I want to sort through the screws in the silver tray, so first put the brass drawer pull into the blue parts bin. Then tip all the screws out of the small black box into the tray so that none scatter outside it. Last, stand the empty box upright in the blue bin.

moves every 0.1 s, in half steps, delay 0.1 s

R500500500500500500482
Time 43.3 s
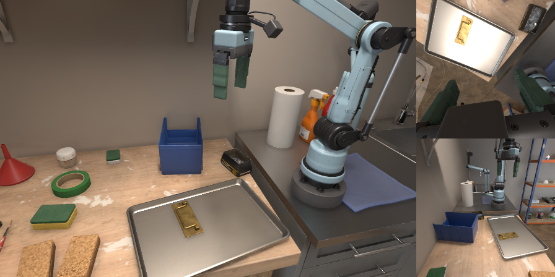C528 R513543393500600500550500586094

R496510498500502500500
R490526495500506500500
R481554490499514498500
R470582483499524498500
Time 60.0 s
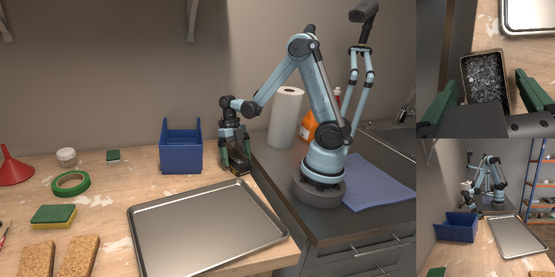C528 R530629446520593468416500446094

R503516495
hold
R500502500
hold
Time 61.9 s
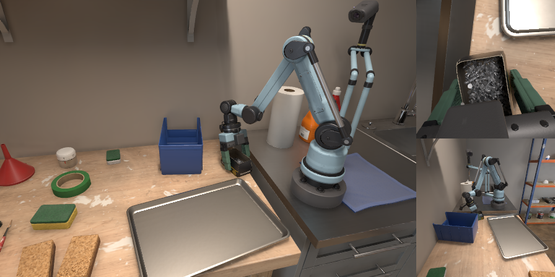C528 R530631446520593468416500446076

R500500500500500500497
hold
R500500500500500500497
hold
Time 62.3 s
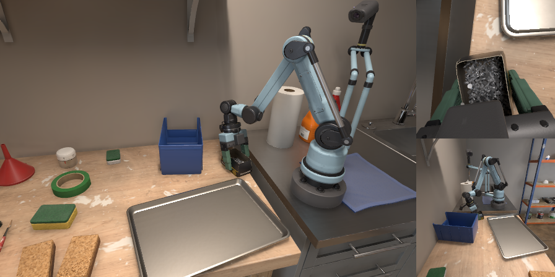C528 R530631445520593468416500446072

R500500500500500500497
hold
R500496500500500500497
R500490500500500500497
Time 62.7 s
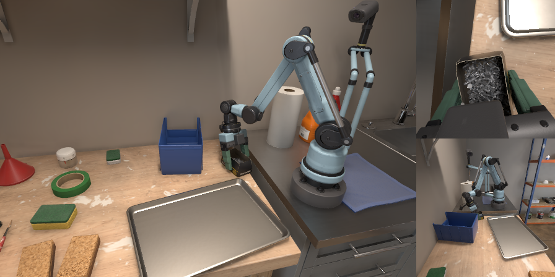C528 R530631446520593468416500446071

R500478497500502500497
R499462496500508500500
R495454488500520500497
R490454482500534500500
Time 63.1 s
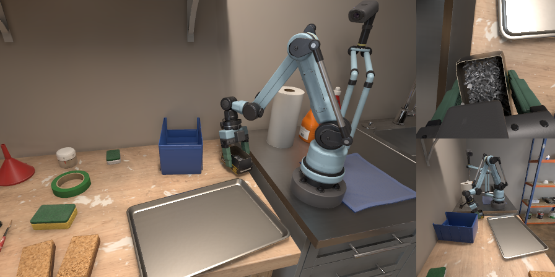C528 R530625445518593467413500451071

R487464472500546500500
R484476469500554500500
R484488466500558500500
R483494467500560500500
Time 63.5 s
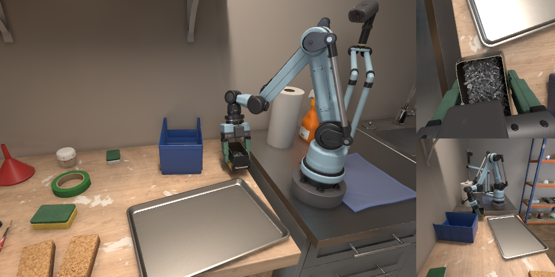C528 R527621439506593463402500482071

R483498467500558500500
R483498467500558500500
R484498466500558500500
R484498466500558500500
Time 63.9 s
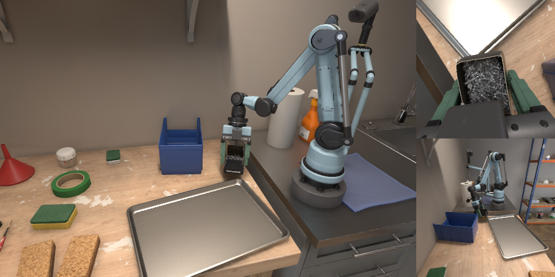C528 R524621433492593464402500521071

R484498466498558501500
R483498465498560501500
R485496463500560500500
R485496460499560498500
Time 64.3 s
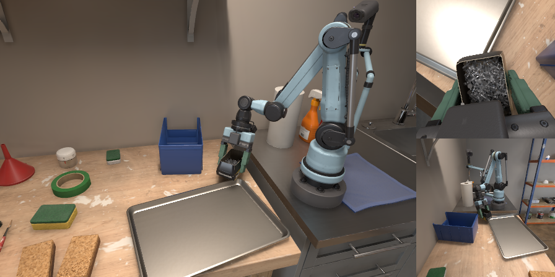C528 R520621426478593470418499557071

R488494461499558498500
R486494459500558500500
R488492458500558500500
R488492455498560501500
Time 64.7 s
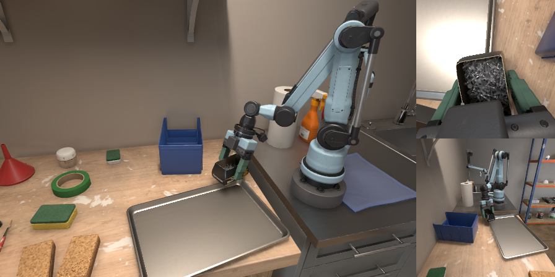C528 R518620418469593480445499583071

R488490455498558501500
R488490452500558500500
R490490451499558498500
R490490451499560498500
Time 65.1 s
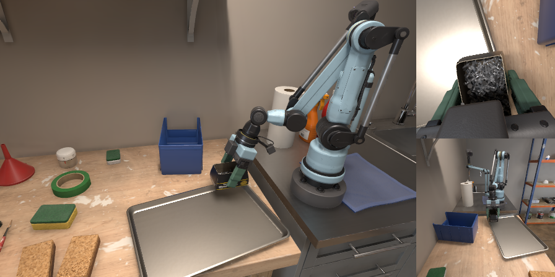C528 R516619409464593494480499598071

R491490452497560497500
R491492452498560494500
R494494453498558491500
R494496453497558490500
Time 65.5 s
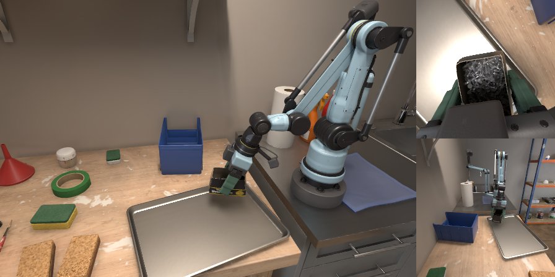C528 R514618400467594507519499598071

R495498454495558488500
R497498456492558488500
R497500456491556486500
R497500456488556486500
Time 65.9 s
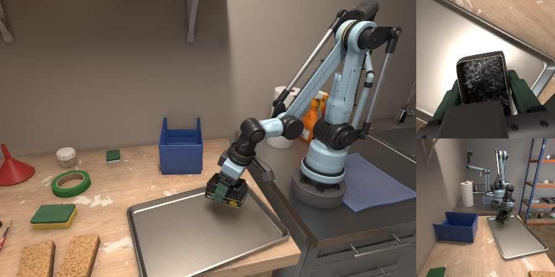C528 R513618391478597514554500584071

R497502456487556485500
R497502456484556484500
R497504456483554486500
R494502455481554487500
